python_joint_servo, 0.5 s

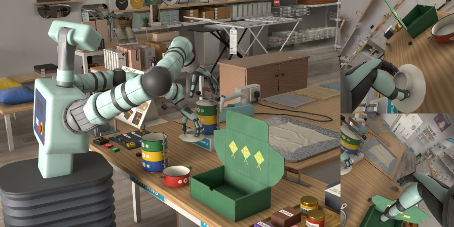R joints 120 80 -83 109 -118 91 -150, 520 -221 364, 0 0 -100, 100 0 0, 81, tips 13 -10 103, 18 89 104, 3 90 105. L joints 89 43 -78 81 104 -53 11, 589 28 119, 0 0 -100, -53 85 0, 47, tips 13 -8 105, 18 -68 105, 3 -69 105. Torso joints 221. Base. Camera -285 -1750 812, 38 88 -29, 91 -41 -4
right.servo_j([2.101, 1.402, -1.456, 1.907, -2.067, 1.584, -2.610])
right.gripper.move(0.081)
right.move_thumb(0.013, -0.010, 0.103)
right.move_index(0.018, 0.089, 0.104)
right.move_middle(0.003, 0.090, 0.105)
left.servo_j([1.547, 0.755, -1.358, 1.422, 1.823, -0.917, 0.199])
left.gripper.move(0.047)
left.move_thumb(0.013, -0.008, 0.105)
left.move_index(0.018, -0.068, 0.105)
left.move_middle(0.003, -0.069, 0.105)
torso.move(0.221)
base.move(0.000, 0.000, 0.000)

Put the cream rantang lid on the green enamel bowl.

right.servo_j([2.100, 1.401, -1.456, 1.906, -2.067, 1.583, -2.611])
left.servo_j([1.794, 0.943, -1.420, 1.948, 1.635, -1.051, 0.958])
left.gripper.move(0.033)
left.move_thumb(0.014, -0.019, 0.104)
left.move_index(0.018, -0.060, 0.104)
left.move_middle(0.004, -0.064, 0.105)
base.move(0.000, 0.000, 0.001)
